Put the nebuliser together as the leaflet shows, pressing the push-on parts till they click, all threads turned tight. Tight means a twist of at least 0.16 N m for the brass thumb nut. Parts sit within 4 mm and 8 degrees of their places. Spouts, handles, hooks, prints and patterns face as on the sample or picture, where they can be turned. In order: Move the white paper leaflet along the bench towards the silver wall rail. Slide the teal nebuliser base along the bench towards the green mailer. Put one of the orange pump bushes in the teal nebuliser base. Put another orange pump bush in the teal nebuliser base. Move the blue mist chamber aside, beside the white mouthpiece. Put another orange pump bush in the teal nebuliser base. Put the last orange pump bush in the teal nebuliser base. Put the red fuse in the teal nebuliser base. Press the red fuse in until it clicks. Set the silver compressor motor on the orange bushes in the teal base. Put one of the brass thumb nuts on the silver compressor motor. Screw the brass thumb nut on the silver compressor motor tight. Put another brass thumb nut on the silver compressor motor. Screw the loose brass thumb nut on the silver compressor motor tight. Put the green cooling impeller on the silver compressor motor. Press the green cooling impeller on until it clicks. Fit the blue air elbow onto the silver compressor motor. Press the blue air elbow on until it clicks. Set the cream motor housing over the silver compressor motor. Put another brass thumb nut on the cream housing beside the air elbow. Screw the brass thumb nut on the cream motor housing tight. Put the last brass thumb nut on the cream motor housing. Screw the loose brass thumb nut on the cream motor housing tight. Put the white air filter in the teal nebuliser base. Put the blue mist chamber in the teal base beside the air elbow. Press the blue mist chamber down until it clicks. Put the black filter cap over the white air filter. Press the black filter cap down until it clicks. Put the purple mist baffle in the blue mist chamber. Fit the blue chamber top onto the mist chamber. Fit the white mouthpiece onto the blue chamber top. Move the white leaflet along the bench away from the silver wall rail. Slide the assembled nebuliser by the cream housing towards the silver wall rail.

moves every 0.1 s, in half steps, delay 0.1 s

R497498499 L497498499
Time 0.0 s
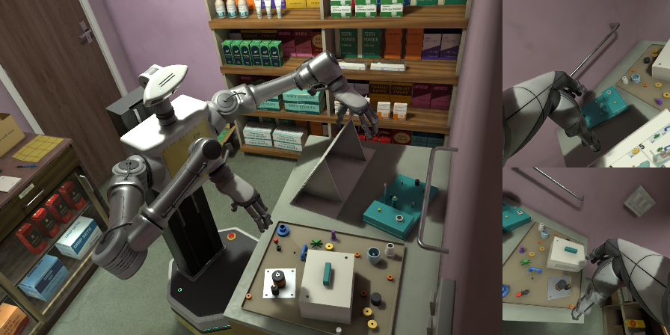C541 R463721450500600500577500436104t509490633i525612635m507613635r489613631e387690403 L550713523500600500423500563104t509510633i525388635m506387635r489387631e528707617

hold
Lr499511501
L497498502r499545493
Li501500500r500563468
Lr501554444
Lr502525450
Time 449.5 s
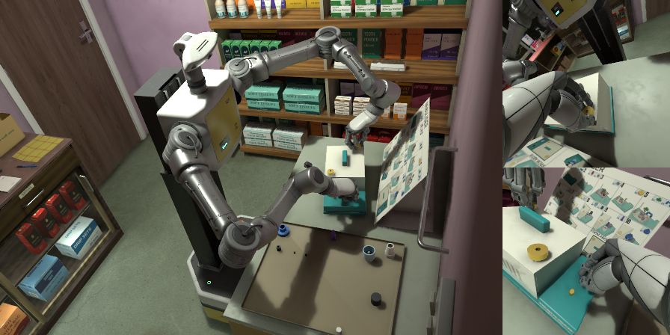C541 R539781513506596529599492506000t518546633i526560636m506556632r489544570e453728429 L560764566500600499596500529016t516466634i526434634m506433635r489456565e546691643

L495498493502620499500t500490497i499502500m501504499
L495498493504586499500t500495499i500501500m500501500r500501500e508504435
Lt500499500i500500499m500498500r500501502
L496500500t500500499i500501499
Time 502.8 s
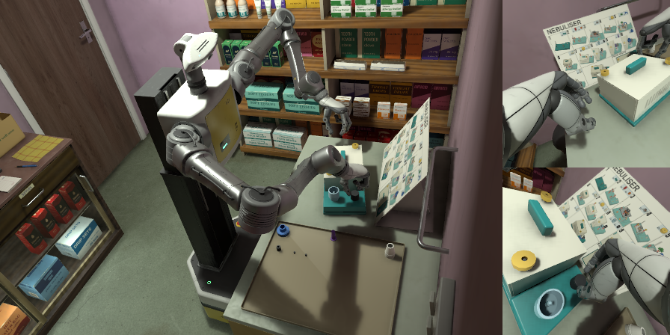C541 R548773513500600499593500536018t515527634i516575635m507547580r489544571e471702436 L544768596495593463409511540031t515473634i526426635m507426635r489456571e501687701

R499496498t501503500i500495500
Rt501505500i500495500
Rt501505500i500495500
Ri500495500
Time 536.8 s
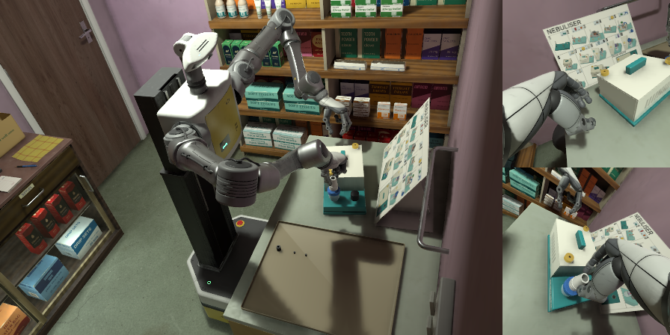C541 R530758516501600502568498573018t515526634i517573635m507547571r489546563e462673433 L544768596495593463409511540031t515473634i526426635m507426635r489456571e501687701

R497482499t500497500i500504500m499500506r500499505 L508488488503500501500t499505500i500495500m500495500
R496466501t499493500i500508500m499501504r500498504 L519476478505500502500
R495460504499498496500t499490500i500510500m500501502e495462510 L533462462508498504500
R493466509495496493500t498489500i499511500 L542452452510498503500
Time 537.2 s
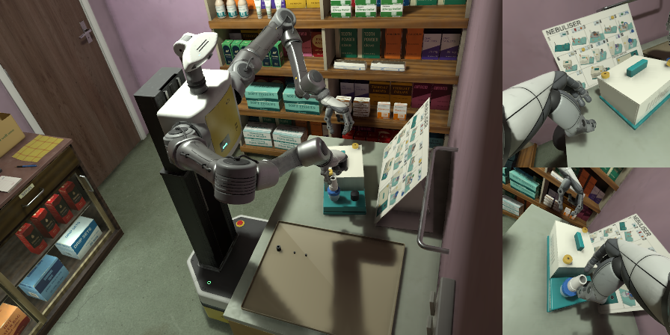C541 R530755516501600502568498573023t514524634i517578635m506546579r489544570e461670433 L547766594494593464409510541039t514477634i526421635m507421635r489456571e503687700

R488478519489490489500t498489500i499511500r500500501 L550442441512498504500
R485488529486486486500t498489500i500511500 L557436434513498506500
R480496539484482480500t498489500i500511500m500500501 L562432430515498505500e576476429
R478502544483480477500t498489500i500511500 L564432431515498505500e573470422
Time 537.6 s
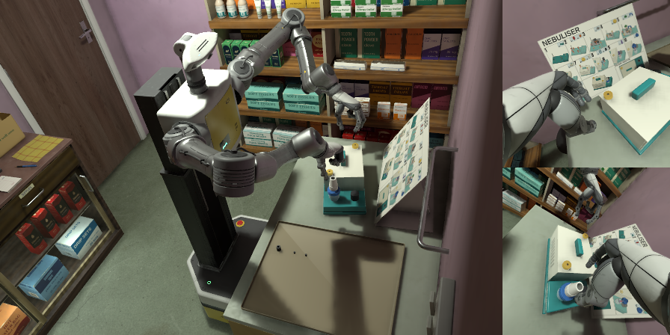C541 R529750519508600495564498577044t512510634i516593636m507547580r489543571e462667435 L557756583491595471408503540041t514478634i526421635m507421635r489456571e515686691

R475506548481480473500t498489500i500511500 L564432431515498505500e569468417
R475510548481480471500t498489499i500510499 L562434430513498506500e564470414
R477516547483478472500t499491499i501508499 L562436430512498504500e560468407
R477520547483478472500t499494499 L563436429514498503500e556470403
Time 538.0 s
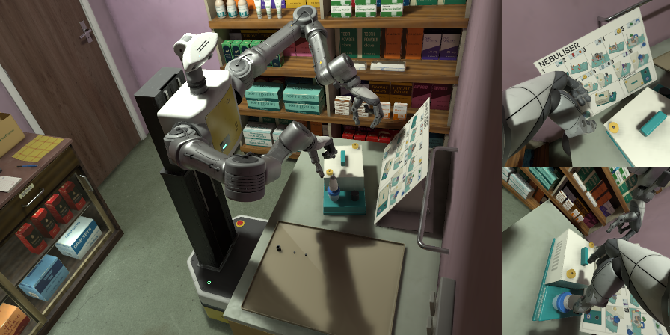C541 R525751528527595485552499585065t510496634i516607635m507547581r489543572e468674437 L570743570487597481408495539041t514478634i526421635m507421635r489456571e528679675

R476524545485478471500 L563438429515496505500e552474398
R476528545486478469500 L565438427513496506500e546474393
R476534543488478468500 L565440427513498506500e539472387
R476540543489478470500 L565442429515498505500
